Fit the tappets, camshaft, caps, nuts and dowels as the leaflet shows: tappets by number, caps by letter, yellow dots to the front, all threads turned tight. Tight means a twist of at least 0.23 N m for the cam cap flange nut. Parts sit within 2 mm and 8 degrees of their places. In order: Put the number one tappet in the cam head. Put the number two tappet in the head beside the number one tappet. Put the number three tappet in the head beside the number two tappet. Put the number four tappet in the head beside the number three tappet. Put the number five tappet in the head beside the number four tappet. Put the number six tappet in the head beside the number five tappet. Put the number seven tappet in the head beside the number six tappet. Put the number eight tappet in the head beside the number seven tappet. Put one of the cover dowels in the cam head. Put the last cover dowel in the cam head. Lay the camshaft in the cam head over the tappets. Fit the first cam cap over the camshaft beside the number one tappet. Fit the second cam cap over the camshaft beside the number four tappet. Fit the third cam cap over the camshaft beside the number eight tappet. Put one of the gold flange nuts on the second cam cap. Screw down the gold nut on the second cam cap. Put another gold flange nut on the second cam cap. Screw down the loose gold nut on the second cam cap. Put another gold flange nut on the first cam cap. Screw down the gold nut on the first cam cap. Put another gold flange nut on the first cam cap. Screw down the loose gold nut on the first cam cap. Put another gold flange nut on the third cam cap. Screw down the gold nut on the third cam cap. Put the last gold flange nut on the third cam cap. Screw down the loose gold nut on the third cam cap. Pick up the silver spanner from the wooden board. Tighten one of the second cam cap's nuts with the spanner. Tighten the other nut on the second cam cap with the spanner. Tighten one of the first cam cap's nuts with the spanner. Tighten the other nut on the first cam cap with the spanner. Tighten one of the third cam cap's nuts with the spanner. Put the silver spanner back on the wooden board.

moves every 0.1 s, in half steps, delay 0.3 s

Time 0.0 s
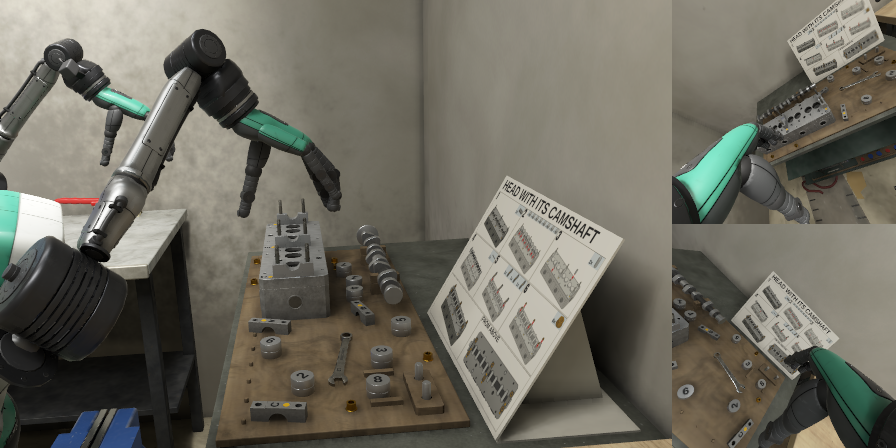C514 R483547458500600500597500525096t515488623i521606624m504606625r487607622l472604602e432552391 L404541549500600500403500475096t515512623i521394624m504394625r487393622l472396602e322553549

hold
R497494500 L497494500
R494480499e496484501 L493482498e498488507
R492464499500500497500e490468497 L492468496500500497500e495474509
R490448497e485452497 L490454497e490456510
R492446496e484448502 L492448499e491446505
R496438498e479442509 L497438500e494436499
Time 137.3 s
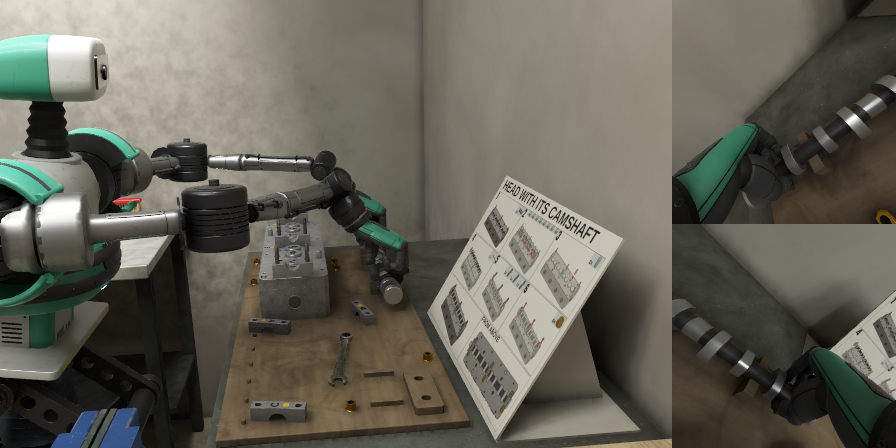C514 R522609545501600491600500507008t515530625i515562626m506544574r490540566l479539559e454554473 L516610617500600508400500493009t515470625i515437626m506457574r490460567l478461560e409556624

R497490500m500500497r500500497 L499490498i505530485m500500497r500500497l501500497
R497480500m500500497r500500497l500500498 L499480498m500500497r500500497l501500498
R497464500t504531486m500500497r500501497l500500498 L497462500m500500497r500500497l500500498
R494440499 L496438498500500497500t504469486m500500497r500500497l500500498
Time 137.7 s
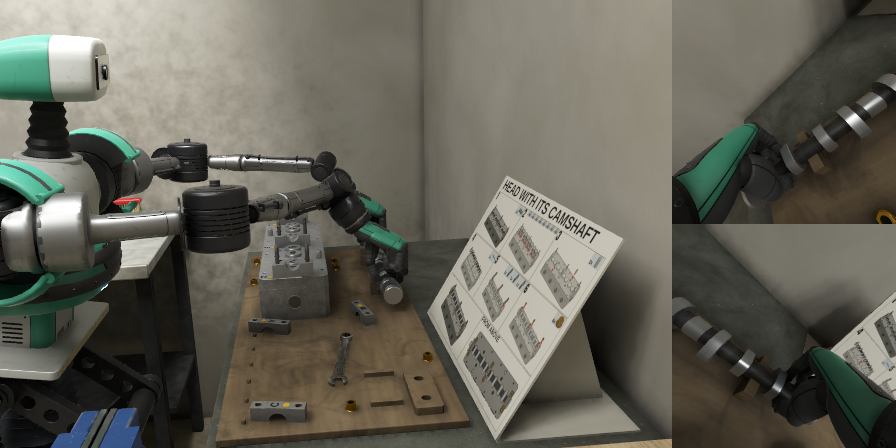C514 R522610545501600491600500507006t515531624i515561625m507544570r490540561l479539555e455554473 L516610617499600508400500493005t515468624i515439625m506456571r490460563l479461556e409556624

R492420496500502497500m500500497r500501498l500501498 L495416496
R491398495 L491402495502502496500m500500497r500499498l500499498
R489392496500500497500m500500497r500501498l500501499 L491388495502502496500
R488390497501498494500t503529487i506472486m500501498l500501499 L488382494501500494500t503471487i506529486m500500497r500499498
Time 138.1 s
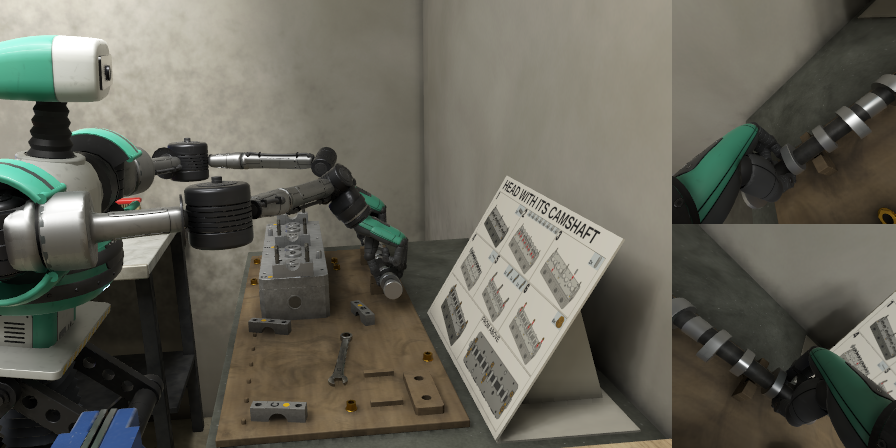C514 R522604545500600491600500507006t516532624i515561625m507544567r490541558l479539553e455549472 L516604617500600508400500493005t515468624i515439625m506456567r490460559l479461553e408554625

R480398498501500494500 L481390495
R465410497501500494500i505476488r499502499l500501499 L462410494499500496500i505526487m500499498r499499499l500499499
R445430495501500494500 L444430493501502494500
R423452492501498494500e508482461 L423452492502502493500
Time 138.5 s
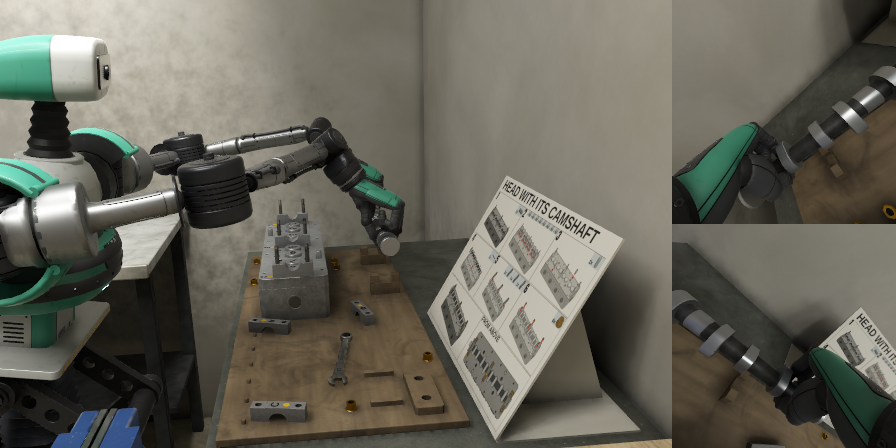C514 R521584545503600491600497507000t516538622i517552623m507545563r490541556l478541551e455540470 L515584617503600509400503493000t516461622i517445623m506456564r490459557l479460552e407550625

R406468490501498494500e509490460 L407468488501500492500t502475489r500498499
R396480490502498493500e507490464 L396480487499500493500
R391486491502500493500e504488472 L393484487501502494500
R391488491501500494500e500484480 L395486488501502494500
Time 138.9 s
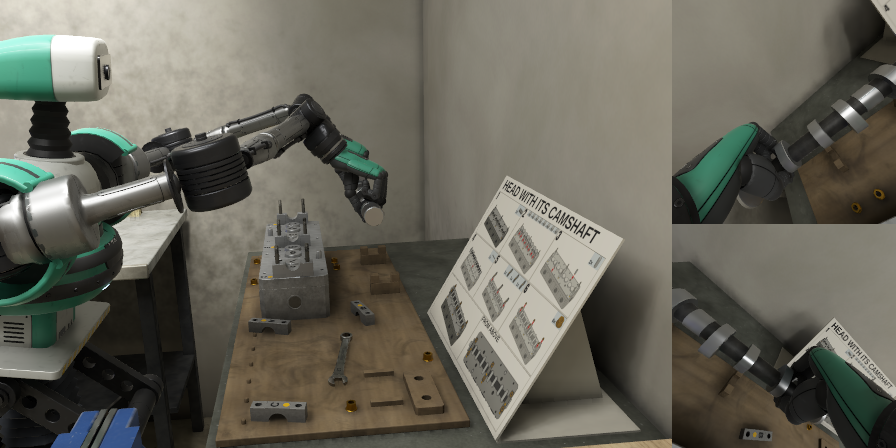C514 R510573544507599491600493507000t516538622i517552623m507545563r490543556l478541551e456535464 L504573616507599510400507494000t517461622i517445623m506455562r490458557l478459551e394549629

R399494490499500496500 L400492489499502496500
R411504490499500496500 L413502489499502496500e407510491
R429514494e497490500 L433514492
R452526494e496484498 L457526493
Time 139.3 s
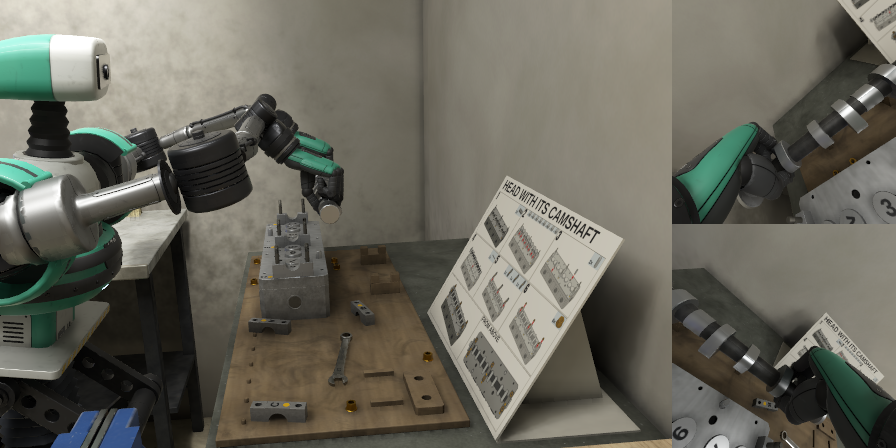C514 R489572543512599492599488507000t516538622i517552623m507545563r490543556l478541551e456533459 L484572615512599510401512494000t517462622i517445623m506455562r490457556l478459551e372548630

R472532496500498500500e497490500 L474532495
R485534497 L486534495
R492524499 L492522496
R493514498 L494512495
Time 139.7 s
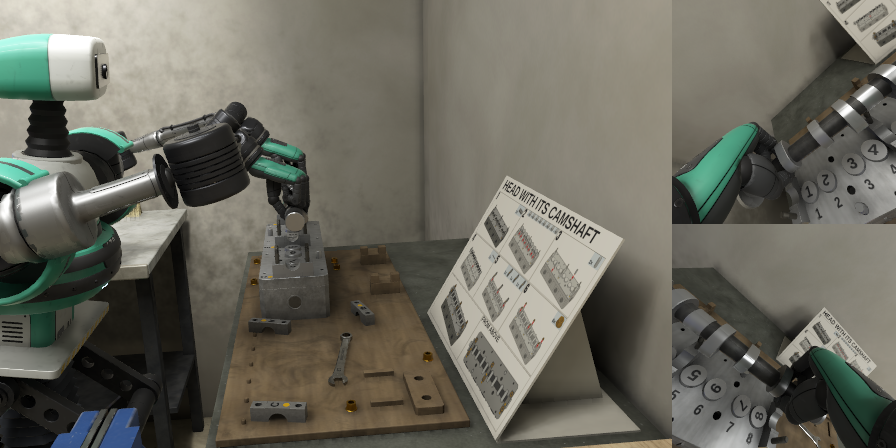C514 R477578542515599492599486508000t516538622i517552623m507545563r490543556l478541551e456531459 L471578613513599510401514495000t517462622i517445623m506455562r490457556l478459551e360550628

R494504499 L495500496
L498494497
hold
R496492498
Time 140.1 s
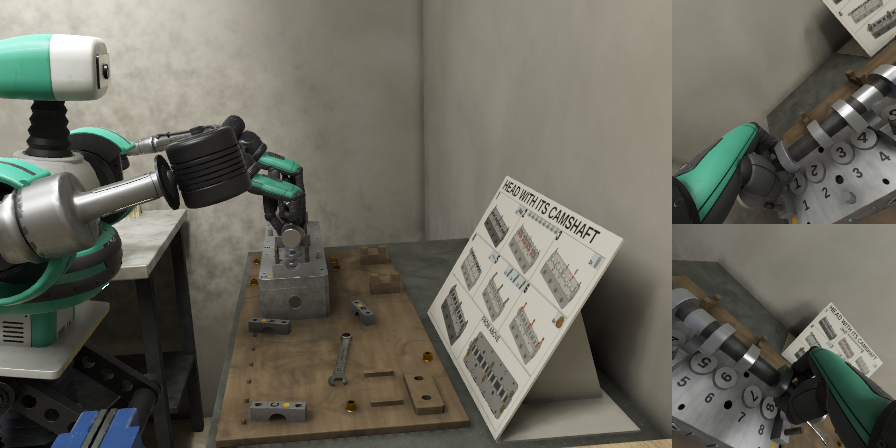C514 R476583542514599492599486508000t516538622i517552623m507545563r490543556l478541551e456533459 L471583613513599509401513495000t516462622i517445623m506455562r490457556l478459551e358550628

L496490495
hold
hold
R496498498 L494498495
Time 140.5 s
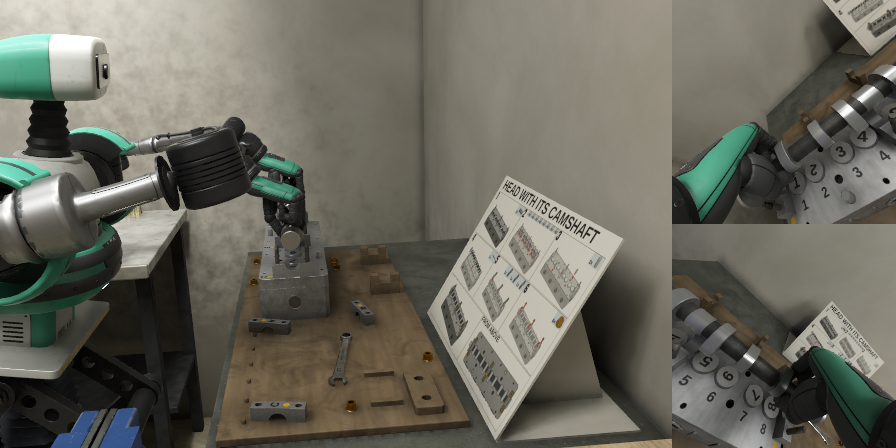C514 R476583542514599492599486508000t516538622i517552623m507545563r490543556l478541551e456533459 L471584613513599509401513495000t516462622i517445623m506455562r490457556l478459551e358550628

R495506496 L494506495
R495516496 L494514495
R498518497 L495516494
R498520497 L496516495
R496518498 L495516496
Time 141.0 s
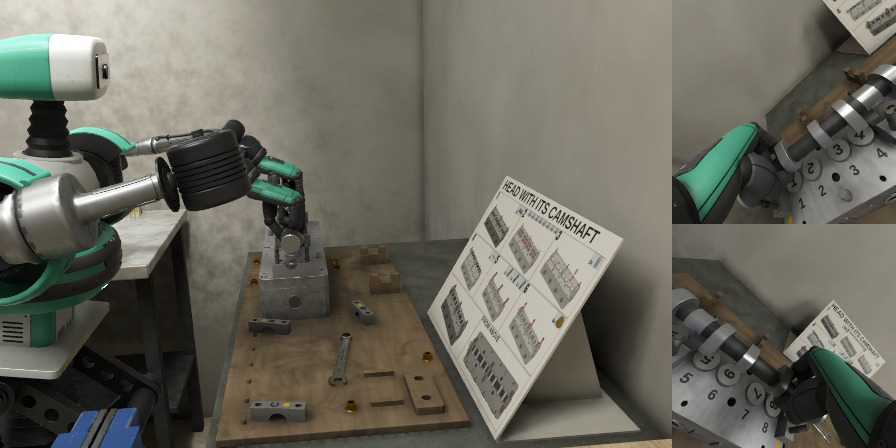C514 R476587542514599492599486508000t516538622i517552623m507545563r490543556l478541551e456534459 L470587613513599509401513495000t517462622i517445623m506455562r490457556l478459551e357549627

R496514498 L495512496
R496508498t504527487i505478488 L495508496
R496502498 L496502495
R496500498
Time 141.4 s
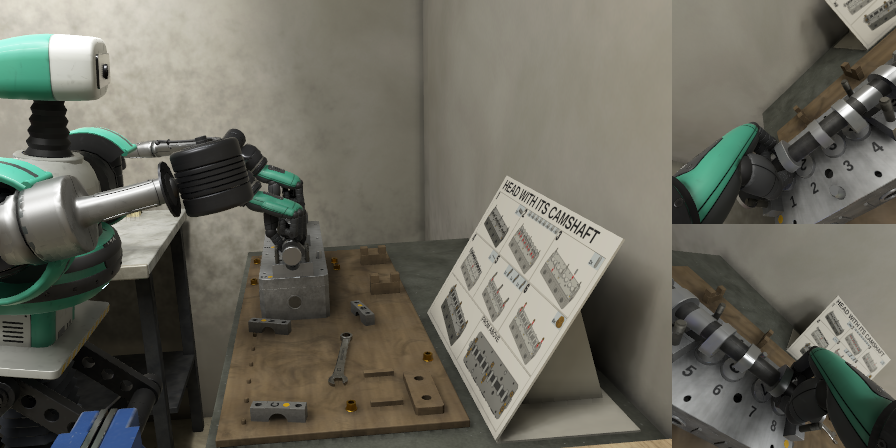C514 R476591542514599492599486508000t516538622i517552623m507545563r490543556l478541551e457536459 L470592613513599509401513495000t517462622i517445623m506455562r490457556l478459551e357549627

L498492497
hold
Lt502474488i504524488
hold
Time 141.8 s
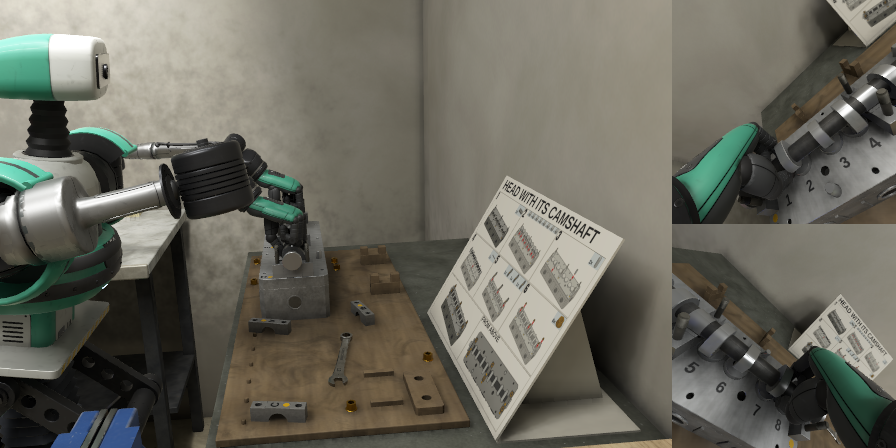C514 R476593542514599492599486508000t516538622i517552623m507545563r490543556l478541551e457537459 L470593613513599509401513495000t517461622i517445623m506455562r490457556l478459551e357549627

hold
R498500497t501514495i502488495 L498498497t501487495i502513495
R498498497t500499500i500499500 L499496496t499500500i500501500
Ri500501500 Lt500501500i499500500
R499496498t500498500 L498492497t500501500i500500499
Rt500498500i500499499 Lt500500499i500500499
R498494497t500497500i500498498 L496492498t500500499i500500499
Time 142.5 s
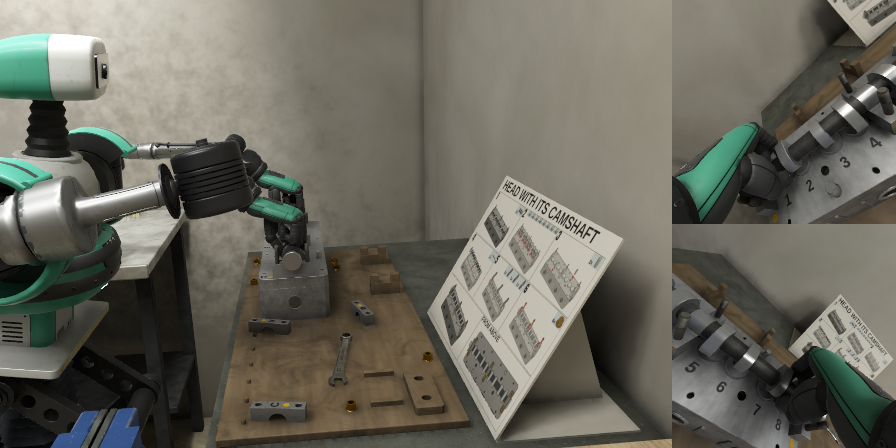C514 R476593542514599492599486508000t516537622i516556624m507545563r490543556l478541551e457537459 L470593613513599509401514495001t516465623i517442625m506455562r490457556l478459551e357549627

Rt500492501i500507500m500500502r500498504l500499503 Lt500508500i500492500m500501504r500502504l500500502
R499492498t499490501i499511500m500499507r500499504 L499494498t499510501i499490501r500501503l500501503
R497494500t498490502i499512501m500499504r500498507l501498506 L499496498t499510501i499489501m500501508r500502507l501502506
Rt499496501i499506501m499499506r500500504l501499503 Lt499504501i499496501m500501507r500501505
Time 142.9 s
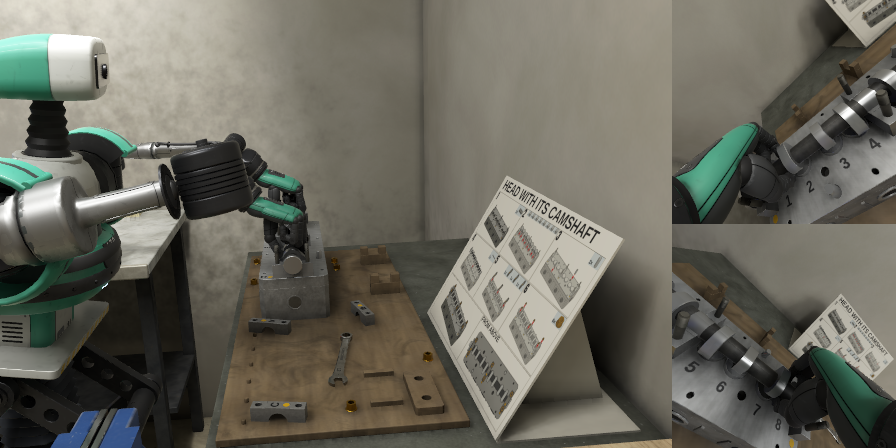C514 R476593541514599492599486508006t516532623i516559624m507545563r490543556l478541551e457537459 L470593613513599510401514495006t516468623i516439624m506455563r490457556l478459551e357549627

Rt500500501i500501501m499499505r500500503 Lm500500506r500500504l500500503
Rt500502500m500500505r500500502l500500502 Lt500499500i500502500r500500502l500500502
R500498500r500500502 Lt500499500m500499502r500500502l500500502
Rr500500502 L497498500
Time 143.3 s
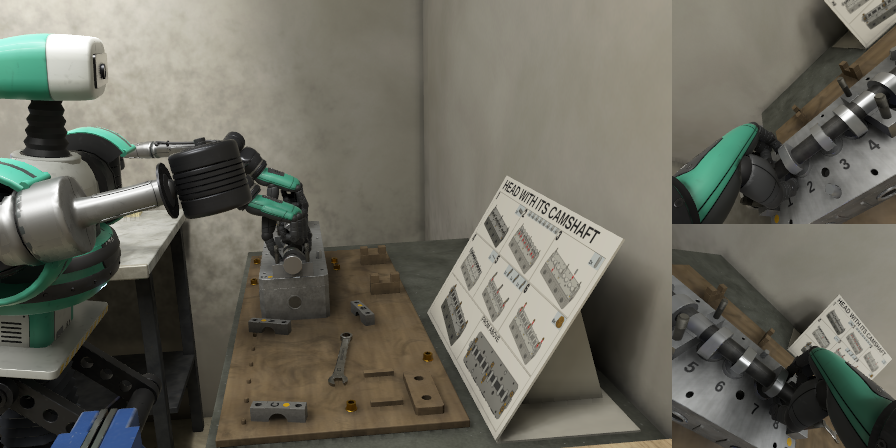C514 R476592541514599492599486508020t515522625i515571625m506543571r490541563l478539556e457537459 L470592613513599510401514495020t515477624i515429626m506457572r490459563l479461557e357549627

Rl501500502
Rr500499501
Rt500503500i500497500r500499501 L500498500t500498500i500503500r500501501
R499492498t500506500i500494500 L500490500t500495500i500505500
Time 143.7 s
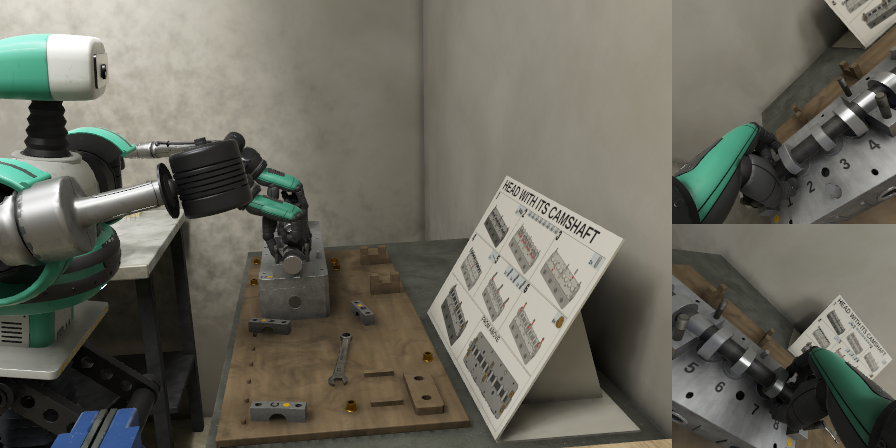C514 R476592542514599492599486508019t515523625i515570626m507544574r490541565l478539558e457537459 L470592613513599510401514495019t515477624i515430625m507456574r490459565l478461559e357549627

R499486498 L502484499
R499486498t500505500i500494500 L502486499t500496500i500505500
Rt500505500i500494500 Lt500496500i500505500
Rt500502499i500497499 Lt500501500i500505500
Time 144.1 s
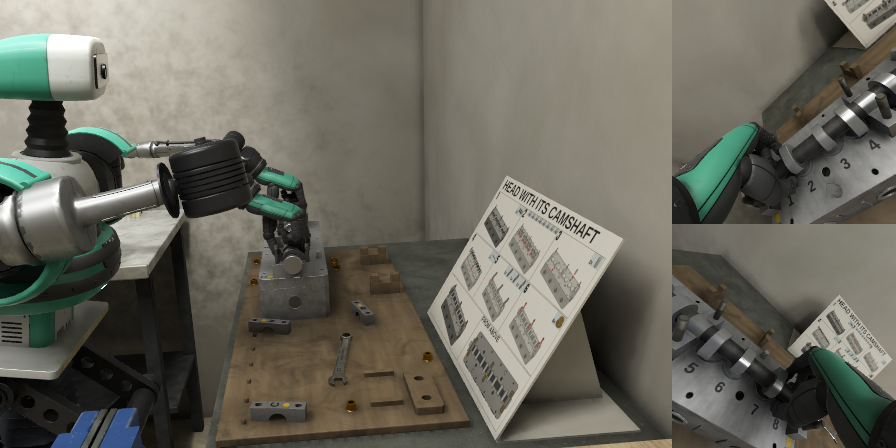C514 R476591541514599492599486508011t515528625i515566626m507544574r490540566l479539560e457536459 L470591613513599510401513495013t515473624i516434625m507456574r490460566l478461559e357549627

Rt500507498i501493498m500500499r500500499l500500499 Lt500496499i500505499r500500499
R500498500501500504500t501513496i502488496m500500497r500500497l500500497 L500498500500500503500t500489497i501509497m500500497r500500497l501500498
R500498500499500508500t501516495i502486495 L500498500499500508500t501484495i502513495
R501498502499500511500m500500497r500500497l501500497 L500498500499500511500t501485496m500500497r500500497l501500497
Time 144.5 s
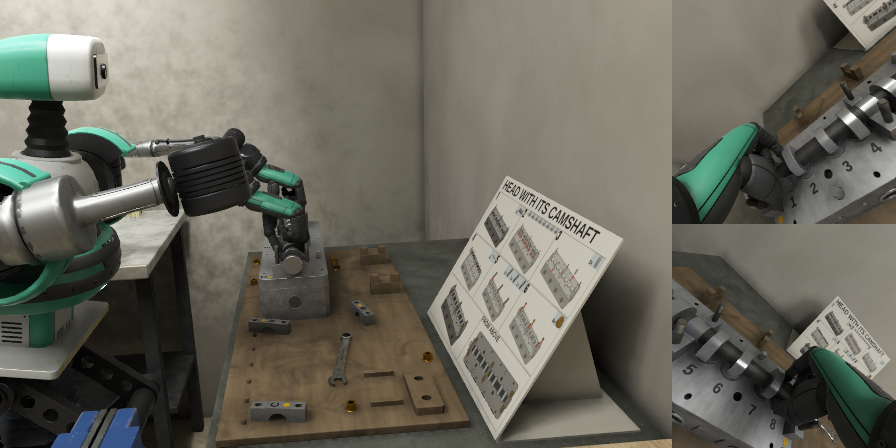C514 R476590541514599492599486508010t515529625i515563626m507544574r490540566l479539559e457536459 L470590613513599510401514495011t515472625i515437626m507456574r490460566l478461559e357549627

R501496502499500511500i502485495m500500497r500500497 L500498500499500511500t501485496i502514496m500500497r500500497
R500496500500500510500m500500497l501501498 L500496500499500508500i502514496m500500497r500500497l500500498
R500496500501500507500m500500497r500500497l500501498 L500496500501500507500m500500497r500500497l500500498
L500498500
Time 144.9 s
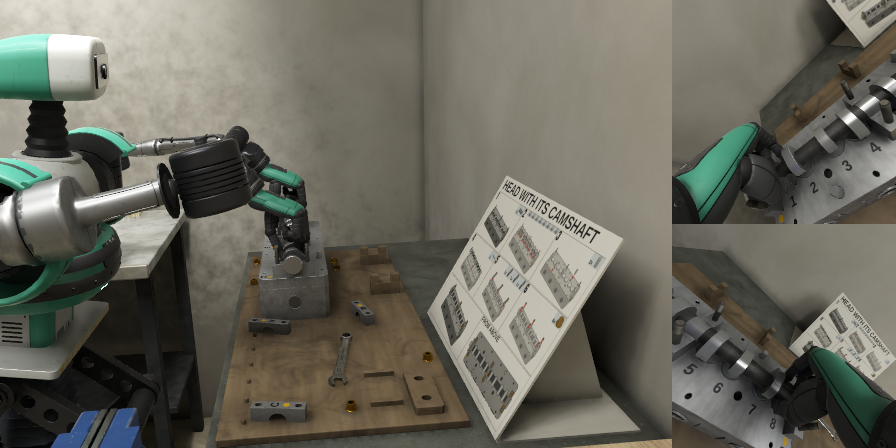C514 R476590541508599491599493508009t515530624i515562625m507544570r490540562l479539556e457537459 L470590613507599509400507495009t515470624i515437625m507456570r490460562l479461556e360549628

R498496501500500503500m500500497r500501497l500500498 L498498501500500503500m500500497r500499497l500499498
hold
Rm500500497r500501498l500501498 Lm500500497r500499498l500499498
hold
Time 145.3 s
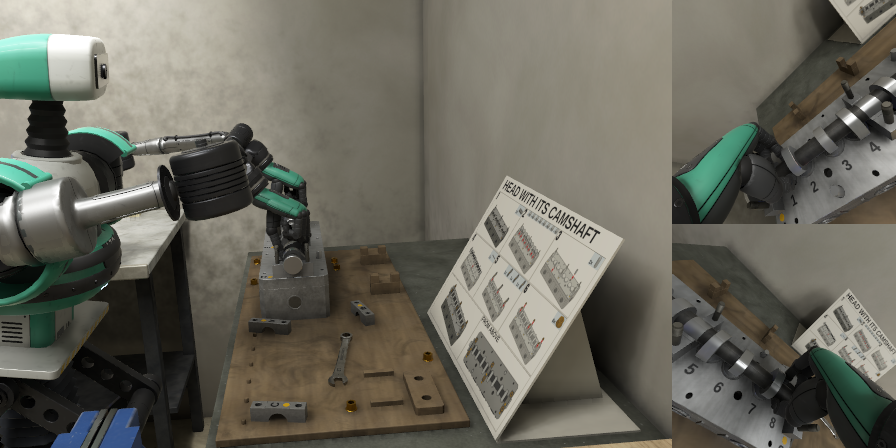C514 R476590541504600491600497508009t515530624i515563625m507544566r490540559l479540553e457537458 L470590613503600509400504495009t515470624i515437625m507456567r490460559l479460554e362549629

Lm500499498r500499499l500499498
Rm500501499r500501499l500501499
hold
Lm500500499r499499499
Rr499501499
Rt501508498i501493498r500501500 Lt500493498i501507498
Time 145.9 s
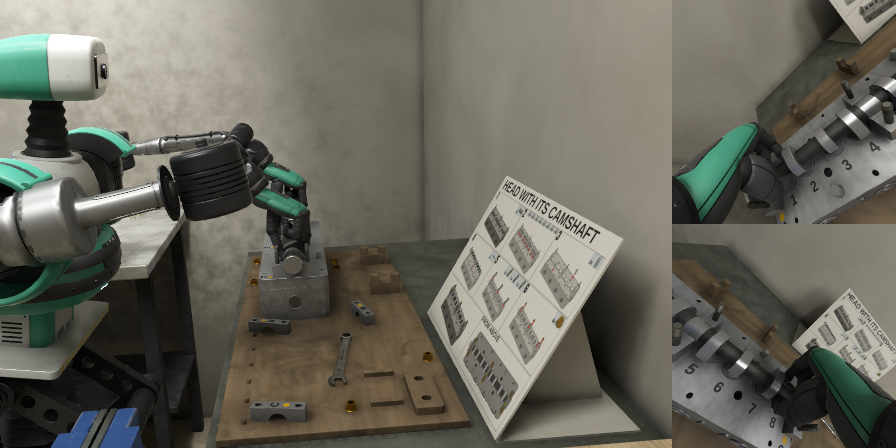C514 R476590541504600491600497508009t515530624i515563625m507545563r490542556l478542551e457537458 L470590613503600508400503495009t515470624i515437625m507455563r490458556l478458551e362549629

Rt500501500i500499500r500499500 L500496500t500501500i500501500m500500501r501501501
R498494501t500499500i500501500r500499500 Li500499500
Rt500498500i500501500 L498494501t500501500i500499500
R499494498t500498500i500501500 Lt500501500i500498500
R499496498t500498500i500502500 L499496498t500502500i500498500
R499490498t500493500i500509500m500498503r500499502l500498503 L499490498t500508500i500491500m500500502r499500503l500501503
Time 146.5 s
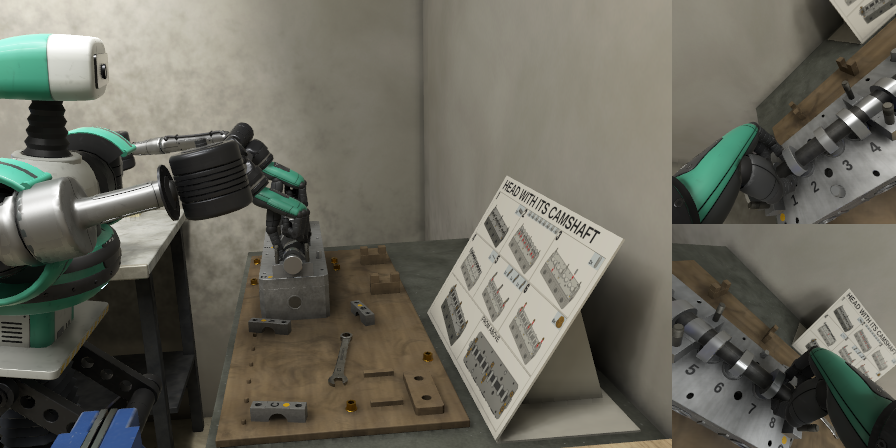C514 R476589542504600491600497508013t515528625i515565626m507545563r490542556l478542551e457537459 L470590613503600509400503495012t515472624i515435626m507455564r491459557l478458551e363549629

R500478500504502502500t500489500i500512500m500499503r500499506 L500476500497500500500t500511500i500488500m500501506r499501503
R502460499507502502500m499500506r500499505l501498506 L500460500494498502500m499502508l501502506
R500448497508502504500m499500506 L500448500492498503500m499501507r500500505l500501503e515506503
R500444497508500504500m500500506r500500502 L500444500491500502500r500500505l500500503e515508503
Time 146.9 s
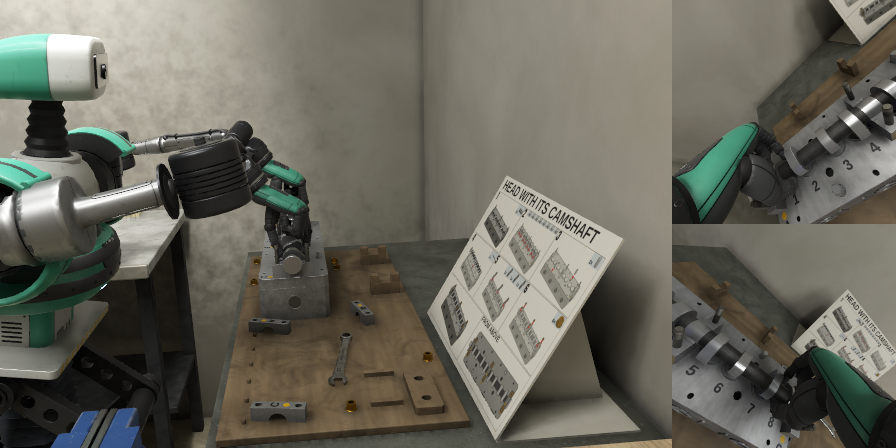C514 R476587542503600492600497508023t515521625i515573626m507544565r490541559l478540553e457536458 L470587613503600508400503495024t515479624i515426626m507455566r490459559l478459553e363549629

R499446498508500504500m500500505r500500502l500500502 L500448500491500502500m500500502r500500504l500500502
R500456500m500500503r500500502 L500456500r500500502
R499470498504502502500r500500502l500500502 L500472500497500502500m500500501l501500502
R502482499r500500502 L500482500r500500501
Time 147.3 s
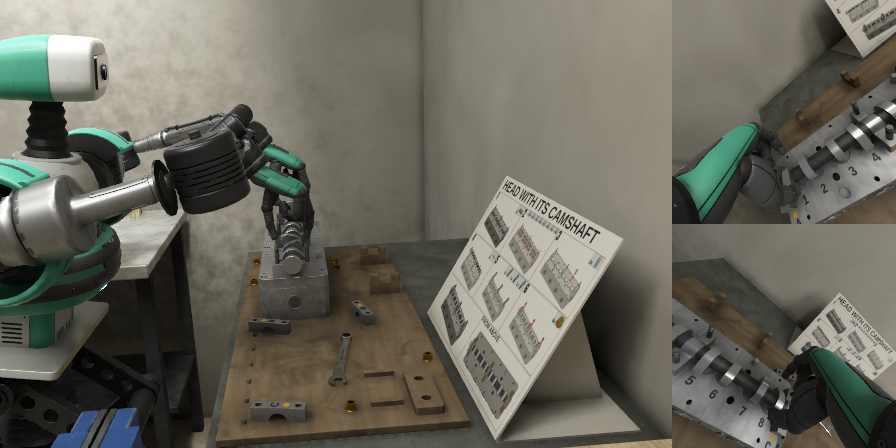C514 R476577542501600498600499507030t515516625i515578626m506544573r490540563l479539558e456533455 L470577613501600502400501494030t515484624i515422626m506457573r490460565l478460557e365550629

R502492499501500502500r500500502
Ll500501501
hold
hold
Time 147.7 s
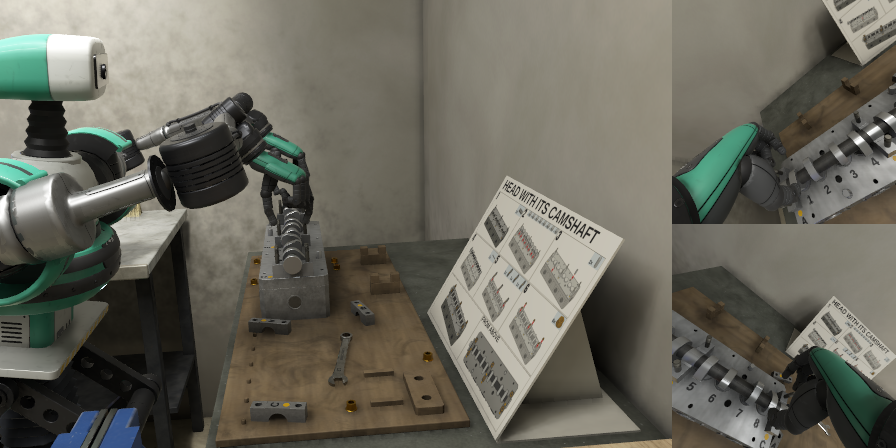C514 R476572541500600500600500507030t515516625i515578626m506544574r490540566l478539559e456531455 L470573613500600501400500494030t515484624i515422626m506457574r490460566l479460559e367549630

hold
R496490472 L500496480t500505500i500495500
R493480439 L498494456503504500500t500511500i500490500
R490466406e493472409 L497496424507508499500t500516500i500485500e510498503
R490460389e483468394 L496498400510510500500t500517500i500484500e531498507
R487456379 L495502382511510501500
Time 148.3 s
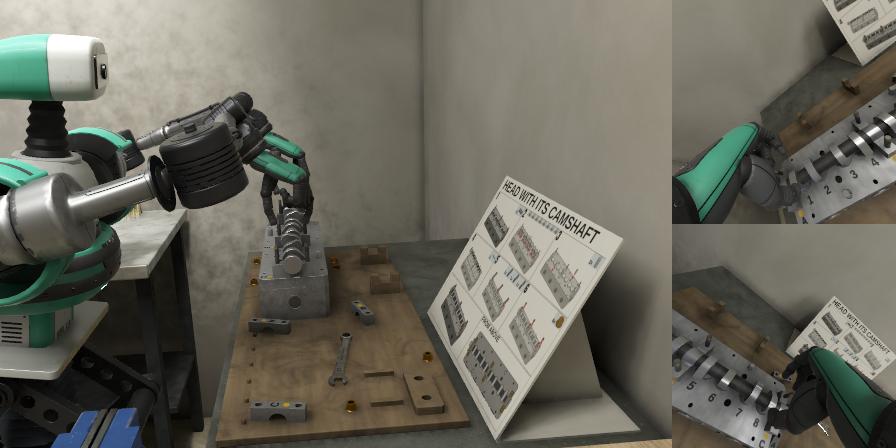C514 R475571538500600500600500507030t515516625i515578626m506544574r490540566l478539559e456531449 L470573611500600501400500494034t515487624i515419626m506457574r490460566l478461560e368549630

R487456376 L497500378510512500500
R486456374 L496506377510512500500
R487456373 L494506375510512500500
R486454371 L493504374511512501500
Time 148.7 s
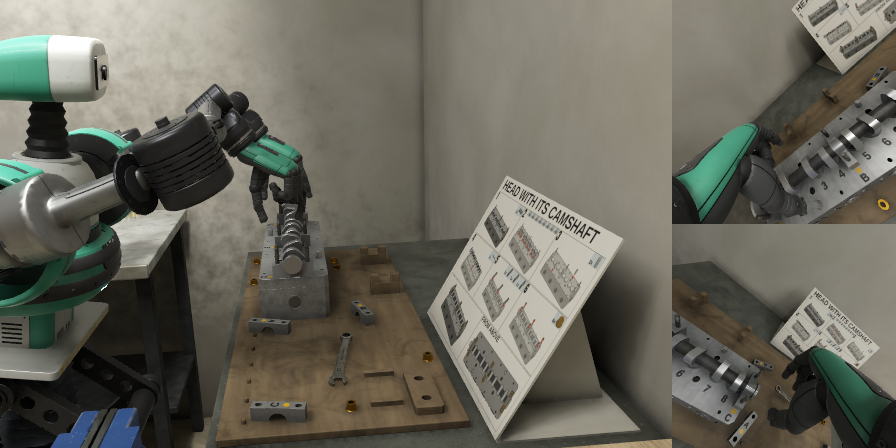C514 R473563516500600501600500507030t515516625i515578626m506544574r490540566l478539559e452527426 L469572590501600508400501501062t515505625i515401626m506457574r490460566l478461560e377548631

R486454371 L493504374511512501500e624484474
R486454371 L496504374512512499500
R487456373 L494506375510512497500
R487456373 L493510377510512500500
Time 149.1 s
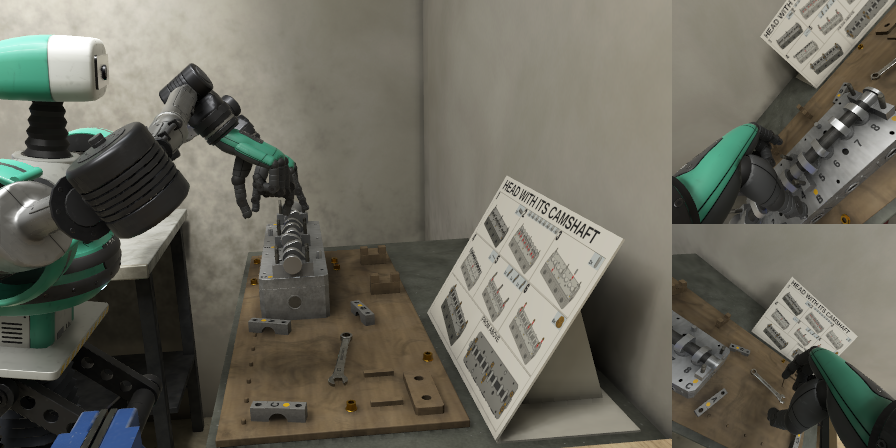C514 R469554487500600501600500507030t515516625i515578626m506544574r490540566l478539559e440529403 L467574562502599516401500511062t515506624i515401626m506457574r490460566l478461560e398547628

R487454373 L494516378510512500500e623480417
R485454373 L494532388509512498500
R485454373 L494550401509510498500
R486454374 L496574420506508498500
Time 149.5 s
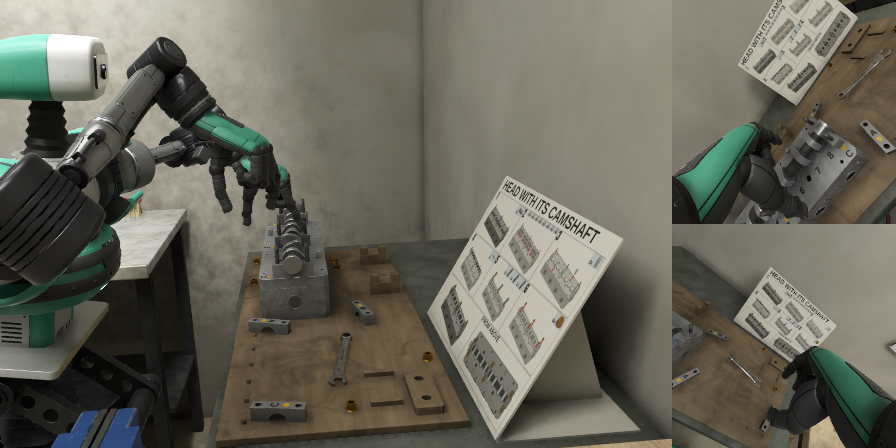C514 R466545462500600501600500507030t515516625i515578626m506544574r490540566l478539560e423534386 L466576537504597523402500519062t515506624i515401626m506457574r490460566l478461560e425543614

R487456379 L497592434506508498500
R487462389 L498596451e536534452
R491466403 L497586464502504499500
R494474431 L499562476
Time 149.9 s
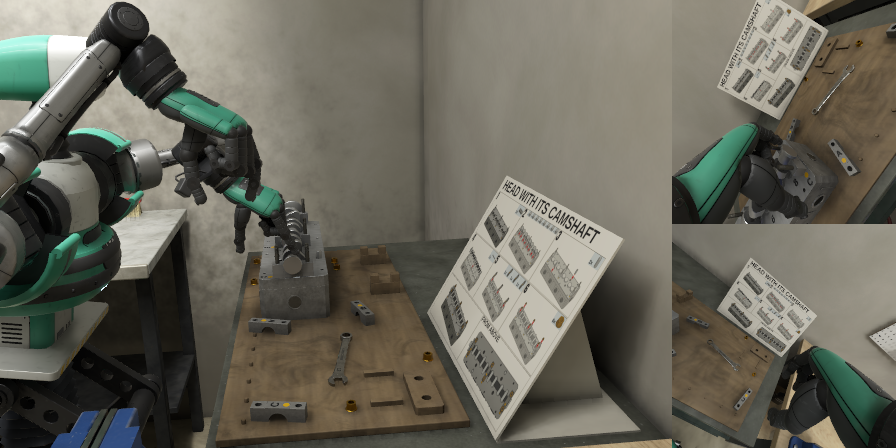C514 R463537439500600501600500507030t515516625i515578626m506544574r490540566l478539559e405541377 L465587522507596528403500524062t515506624i515401626m506457574r490460566l478461560e439546599

R494482456 L498540484502502499500
R497492480 L499520493
hold
hold
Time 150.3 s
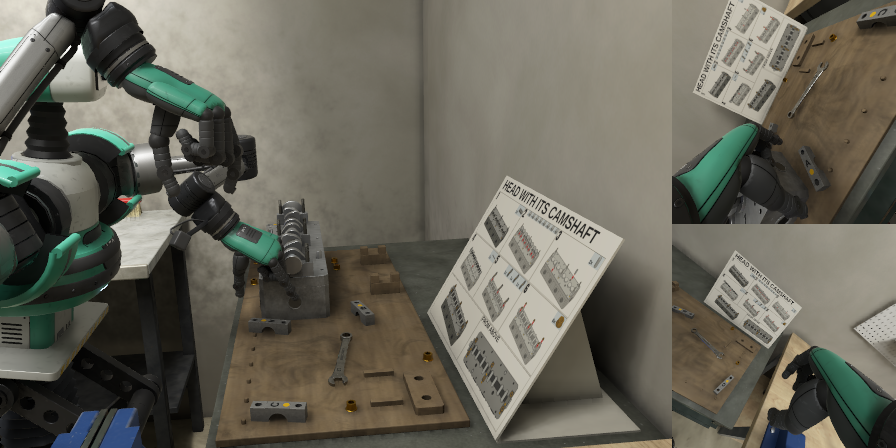C514 R461531421500600501600500507030t515516625i515578626m506544574r490540566l478539560e398543375 L465602514508595529404500526062t515506624i515401626m506457574r490460566l478461560e444551592

hold
hold
hold
hold
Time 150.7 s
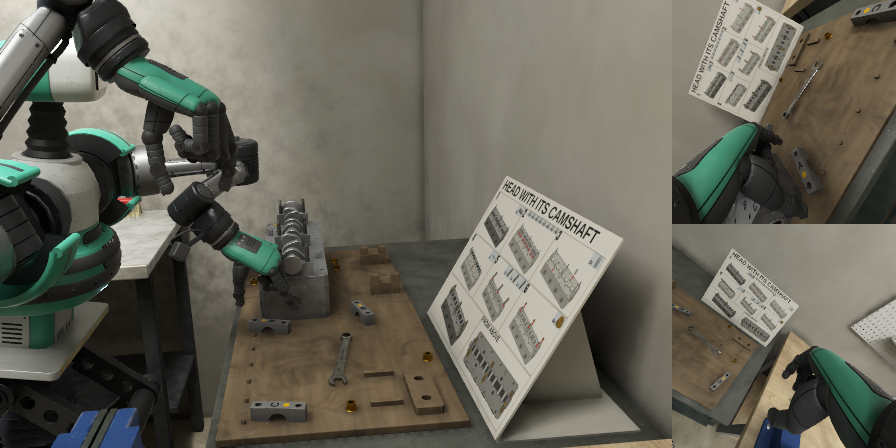C514 R461530420500600500600500507030t515516625i515578626m506544574r490540566l478539559e398543375 L465604514508595530404500527062t515506624i515401626m506457574r490460566l478461560e444552592

R500500503
hold
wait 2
L500514500
L500528500
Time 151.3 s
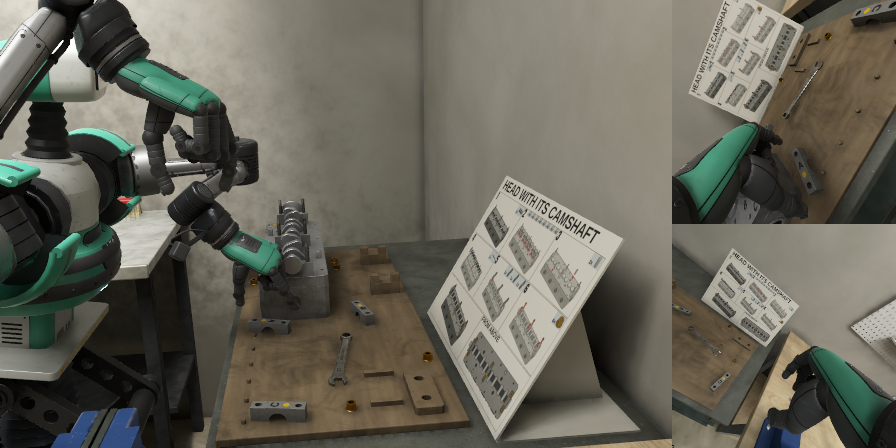C514 R461530420500600500600500507030t515516625i515578626m506544574r490540566l478539560e398543375 L465604514508595530404500527062t515506624i515401626m506457574r490460566l478461560e444552592

L500540500498502501500
L500542500
L500534500
L500522500
